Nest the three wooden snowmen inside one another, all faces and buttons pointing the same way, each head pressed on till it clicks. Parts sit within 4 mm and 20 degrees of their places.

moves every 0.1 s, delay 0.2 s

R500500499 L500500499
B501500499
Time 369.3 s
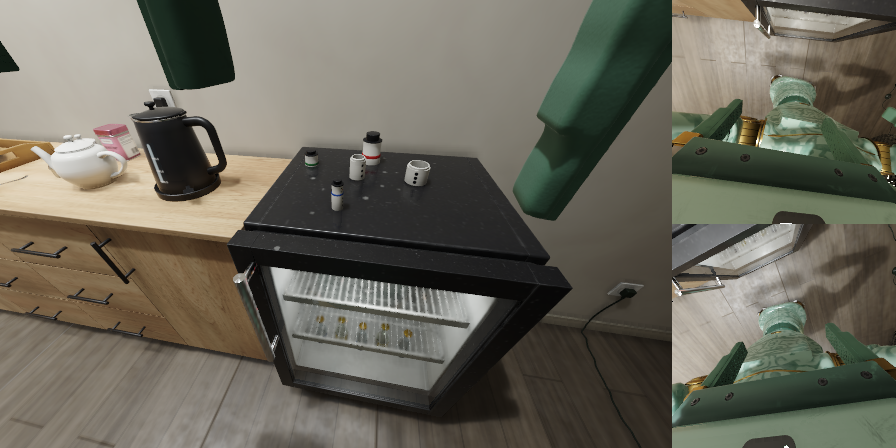C538 R535513263501600500595499469110e597486241 L476504277500600500595500470110e414485288

B503500496
R500499500 L500499500 B505501491
B508501487
B511501483
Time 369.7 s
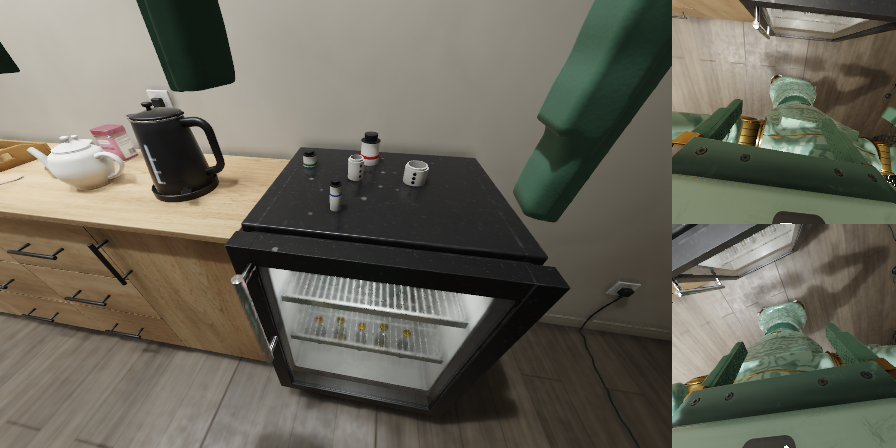C538 R535513263501600500595499469110e597486241 L476504277500600500595500470110e414485288

B513502480
B515502476
B518502473
B520502470
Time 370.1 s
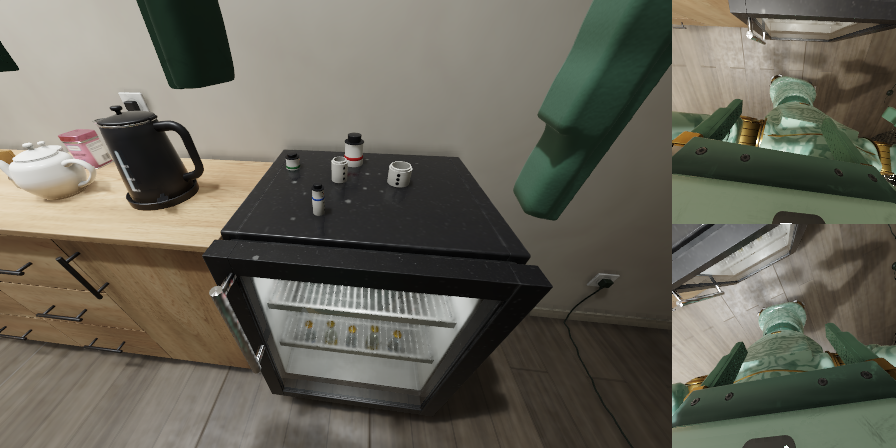C538 R535513263501600500595499469110e597486241 L476504277500600500595500470110e415485288

B521502467
B522502465
B523502463
B524502462
